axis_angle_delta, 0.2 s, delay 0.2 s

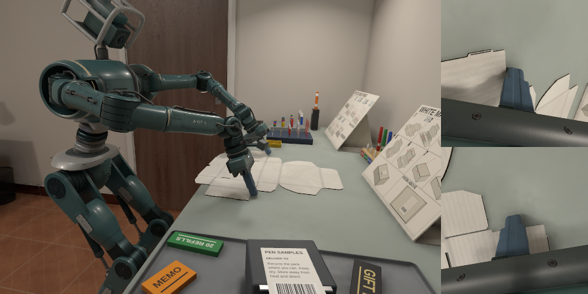R 631 -192 815, 39 -3 -92, -5 -100 1, 0. L 652 252 817, 60 -4 -80, 77 -25 59, 0. Base. Camera 699 -957 1165, -21 94 -27, 98 22 1

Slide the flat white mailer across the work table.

right position: -0.7 0.0 0.0; rotation: -0.11 0.25 0.96 2.6; gripper: 0.0
left position: -2.9 0.1 -0.2; rotation: -0.01 0.33 0.94 2.8; gripper: 1.5
